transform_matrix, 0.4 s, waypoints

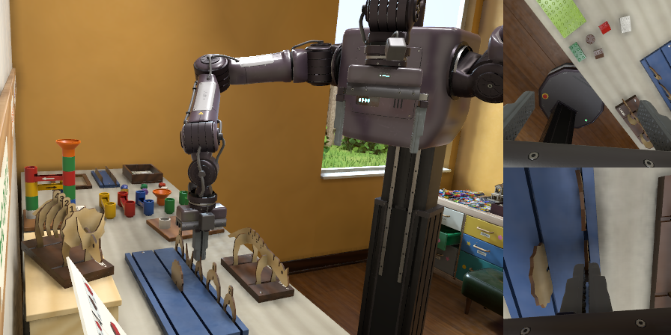R 456 -253 74, 0 0 -100, -94 33 0, 3. L 442 158 413, 0 0 -100, 50 -87 -1, 110. Camera 1110 506 512, -71 -67 -21, -69 72 7
right matrix: -0.330 -0.944 0.002 0.456 -0.944 0.330 0.001 -0.253 -0.001 -0.002 -1.000 0.074; gripper: 0.003
left matrix: 0.868 0.497 -0.005 0.442 0.497 -0.868 0.003 0.158 -0.003 -0.005 -1.000 0.413; gripper: 0.110

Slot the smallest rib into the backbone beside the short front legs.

right matrix: -0.323 -0.946 0.006 0.456 -0.946 0.323 -0.001 -0.253 -0.001 -0.006 -1.000 0.084; gripper: 0.000
left matrix: 0.868 0.496 -0.005 0.442 0.496 -0.868 0.003 0.157 -0.003 -0.005 -1.000 0.414
